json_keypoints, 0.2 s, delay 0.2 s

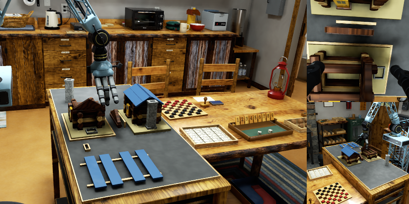R 570 -52 1027, 7 -3 -100, 0 -100 3, 126, tips 0 -76 176, 30 125 157, 0 74 179, -30 125 157. Camera 226 -1469 1564, 37 86 -36, 93 -37 7
{"arm": {"points": [561.3, -47.6, 1146.6, 570.2, 21.3, 1024.5, 570.1, -124.6, 1029.4], "thumb": [0.0, -75.7, 176.1], "index": [30.3, 124.7, 157.0], "middle": [0.0, 73.7, 178.6], "ring": [-30.3, 124.8, 156.9]}}

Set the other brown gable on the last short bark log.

{"arm": {"points": [577.9, -42.2, 1128.4, 590.0, 41.0, 1006.9, 589.9, -131.3, 1011.1], "thumb": [0.0, -92.5, 176.1], "index": [30.3, 124.3, 157.3], "middle": [0.0, 90.4, 178.2], "ring": [-30.3, 124.4, 157.3]}}
